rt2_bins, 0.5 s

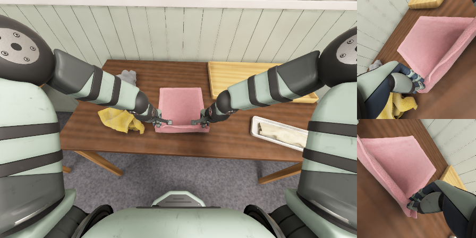R 465 -118 89, -16 0 -99, 98 7 -16, 0, tips 14 32 106, 19 44 106, 4 43 106, -11 38 102. L 462 95 91, -16 -1 -99, -98 7 16, 0, tips 13 -34 105, 18 -45 106, 2 -44 104, -10 -38 102. Base. Head 0 55. Camera 126 0 623, 57 0 -82, 0 -100 0

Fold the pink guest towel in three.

0 160 128 134 128 143 128 255 128 128 128 128 128 128 128 128 128 128 128 128 160 128 134 129 144 128 255 128 128 128 128 128 128 128 128 128 128 128 128 128 128 128 128 128
